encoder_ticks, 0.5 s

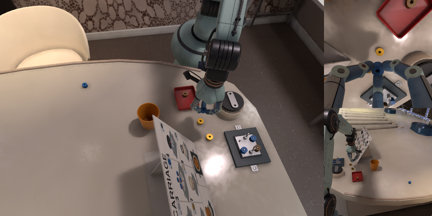R joints 28 22 95 3 58 -124, 448 -234 110, 0 -1 -100, -10 100 -1, 16, tips 0 -17 146, 14 8 146, -13 7 146. Torso joints 302. Base. Camera 778 -492 723, -51 16 -84, 29 96 1
2361,2302,3125,2079,2704,633,16,0,-17,146,14,8,146,-13,7,146,302,0,0,2048

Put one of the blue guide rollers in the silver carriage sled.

2228,2399,2969,2071,2758,691,2,0,-9,143,4,2,141,-3,2,141,302,0,0,2048
